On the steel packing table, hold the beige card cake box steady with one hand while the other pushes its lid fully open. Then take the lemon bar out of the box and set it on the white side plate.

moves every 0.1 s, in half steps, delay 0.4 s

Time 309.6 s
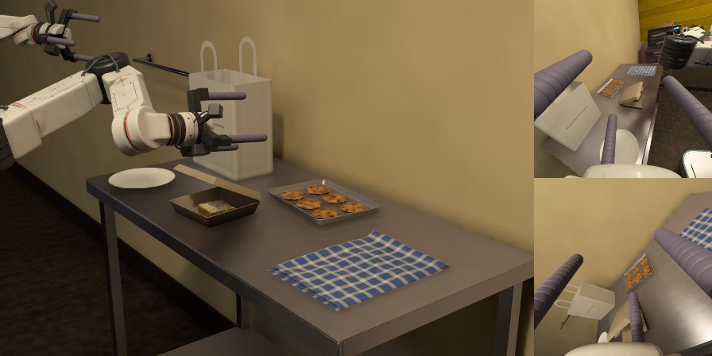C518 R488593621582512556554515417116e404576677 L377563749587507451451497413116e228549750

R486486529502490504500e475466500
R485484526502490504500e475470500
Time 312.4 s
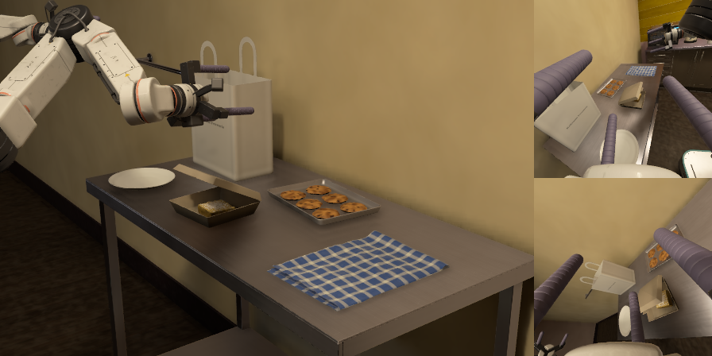C518 R478583643565515575571525434116e387549675 L377563749587507451451497413116e228549750

R492546523486490513500 L547576441524510514500
R489548524485490514500 L549576442524510514500
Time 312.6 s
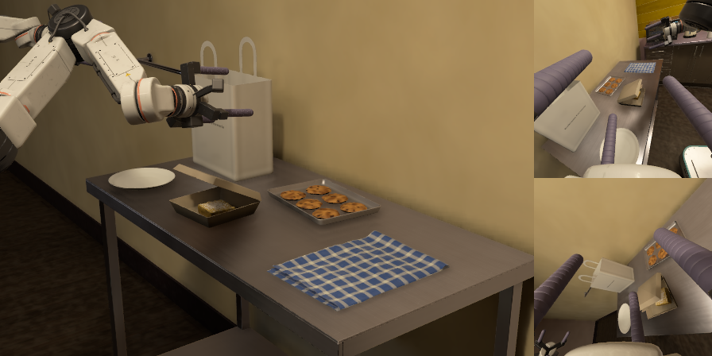C518 R478584644564517575571525434116e387549675 L379566747586510450450499414116e231548751

R487546523485490514500e495528518 L547576441524510514500
R486546524485490514500e496532519 L546576443524510514500
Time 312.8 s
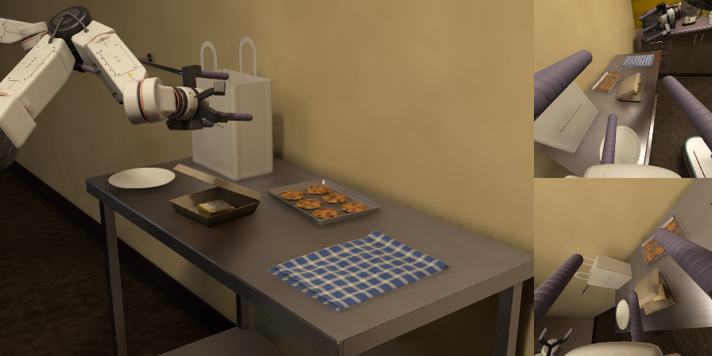C518 R477589646560523576572525435116e386550676 L385575741583519448446505416116e236546751

R488548525483490513500e496530516 L545576445524510514500
R488548525483488513500e496528516 L546576443525510512500
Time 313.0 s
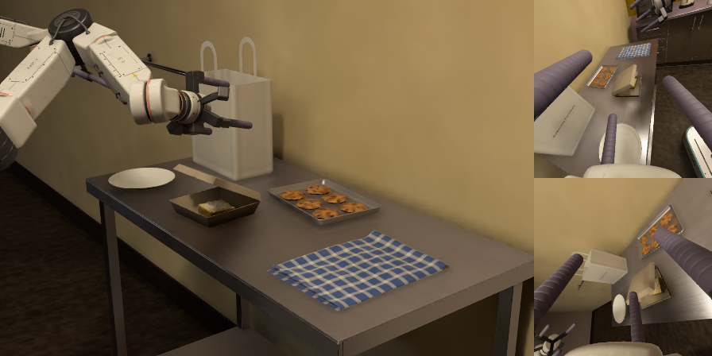C518 R476594649556531577573526437116e386551677 L391584734580528446442509419116e244543751

R486548524485488514500e497532517 L546578443524510511500
R487546523485490514500 L546576443523510513500
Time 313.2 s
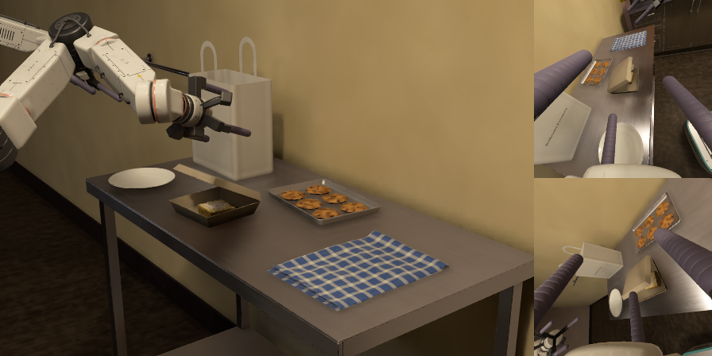C518 R475600652551538577574526438116e385553678 L396593728576537446438513422116e252540749

R487548523483490513500 L545574445524508514500
R486546524483490513500 L544574447525508512500
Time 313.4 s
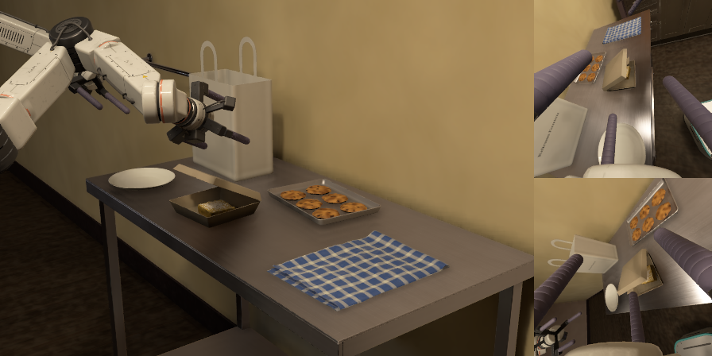C518 R474604654548544576575526439116e384556680 L400599724572544447435516426116e262538747

R486546524485490514500 L544574447525510512500
R487548527486490513500e496538516 L546576448525510512500
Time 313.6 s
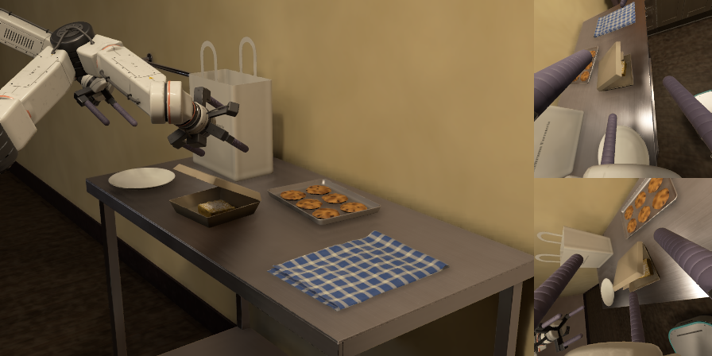C518 R473611658540552575576527441116e384559682 L407610716567553448430521431116e272536744

R488550525487490511500e497544517 L546574448524510511500
R493544524491494508500 L544572451519508511500
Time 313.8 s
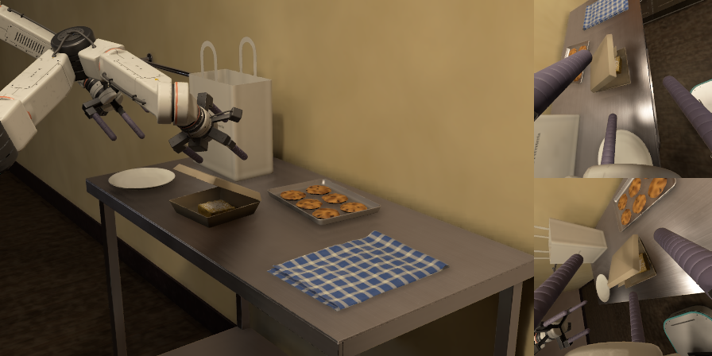C518 R472616661534559573577527442116e383561683 L412619710562562452427523436116e282534739

R497536521495496504500 L538566457516504509500
R498526515 L528552467510502503500
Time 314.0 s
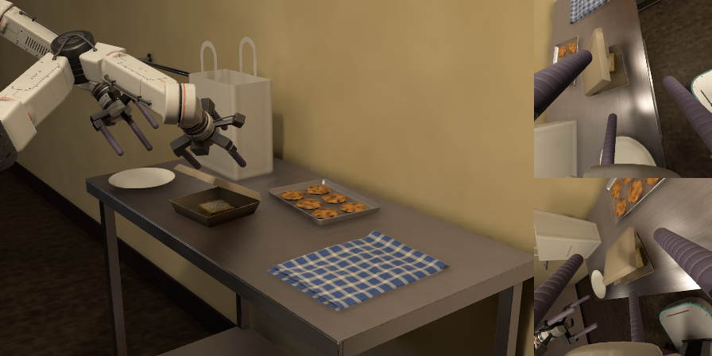C518 R471620663529564571577528443116e382564684 L416625705558567454424525440116e293534733

R497516510 L518534480
R496506507 L507514492
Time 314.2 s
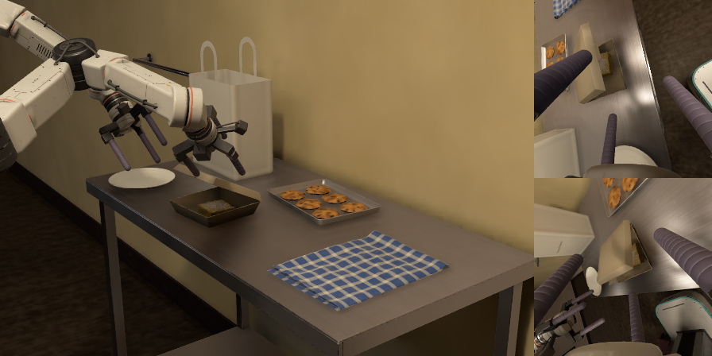C518 R470628666523569568578529445116e382568686 L423636698552575459420526447116e304535725

hold
L497496501
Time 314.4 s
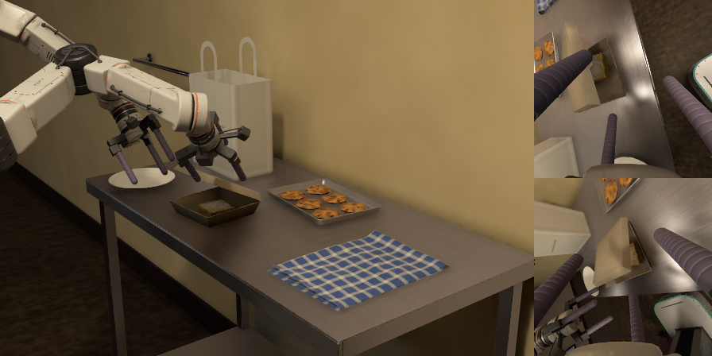C518 R470632669521570568579529445116e382572687 L427644694549579462418526449116e313537718

hold
hold
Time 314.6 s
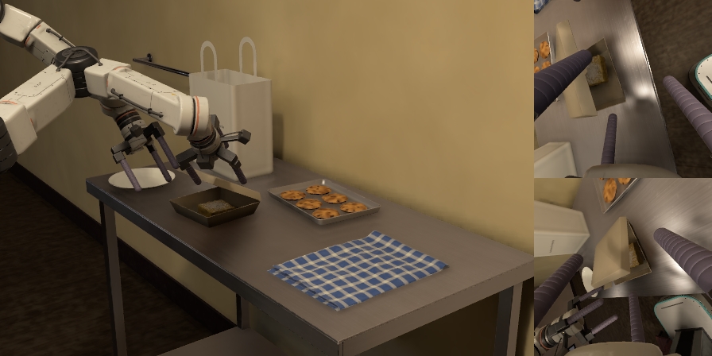C518 R470633669521570568579529445116e381573688 L429646692549579462418527450116e317540717

hold
L496496500
